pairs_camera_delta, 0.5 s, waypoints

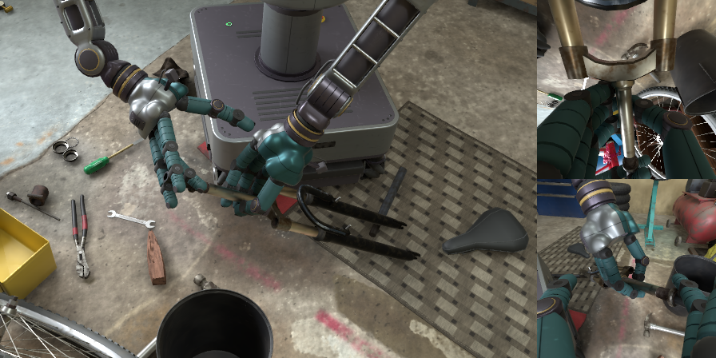R -111 -62 1333, 80 60 4, -45 63 -63, 193, tips 0 -115 232, 37 165 206, 0 106 237, -37 161 210. L -63 58 1385, -55 67 51, 19 69 -70, 0, tips 0 12 231, 37 -7 235, 0 -11 235, -37 -2 232. Camera 1402, 7 -64 -76

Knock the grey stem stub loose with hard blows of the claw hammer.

R: position x=-21 y=+0 z=-6 rotation rx=-3.4 ry=-3.6 rz=+6.6 grip=+8 thumb thumb_x=+0 thumb_y=+0 thumb_z=+0 index index_x=+0 index_y=-1 index_z=+0 middle middle_x=+0 middle_y=+52 middle_z=-29 ring ring_x=+0 ring_y=-3 ring_z=+1 | L: position x=+17 y=-3 z=+7 rotation rx=+0.0 ry=+1.3 rz=+0.1 grip=+1 thumb thumb_x=+0 thumb_y=-17 thumb_z=-8 index index_x=+0 index_y=+11 index_z=-5 middle middle_x=+0 middle_y=+11 middle_z=-5 ring ring_x=+0 ring_y=+4 ring_z=-2
